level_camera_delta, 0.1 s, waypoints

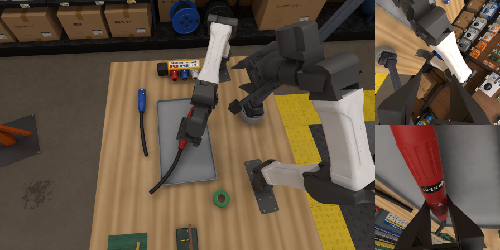R 0 814 406, -35 91 -24, 92 29 -26, 34. L 142 472 410, -28 67 68, -45 -72 53, 56. Camera 1700, 1 87 48, 100 -1 0

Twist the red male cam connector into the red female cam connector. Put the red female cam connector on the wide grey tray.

R500511500500500500490 L500500500500499500500
